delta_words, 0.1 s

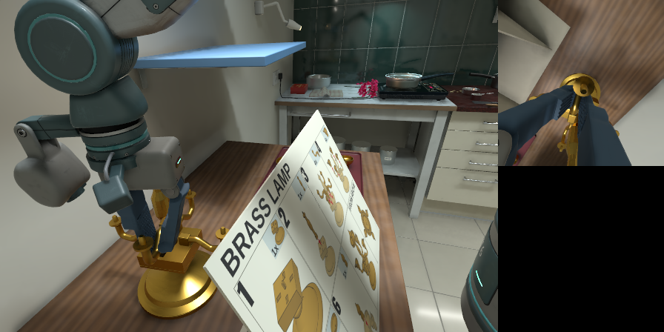R -143 251 277, 2 100 5, -100 1 5, 10. Base. Camera 412, -2 45 89, 100 5 0

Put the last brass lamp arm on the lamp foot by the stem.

R left 26 down 15 near 3 cw 8 close 10 B500500500
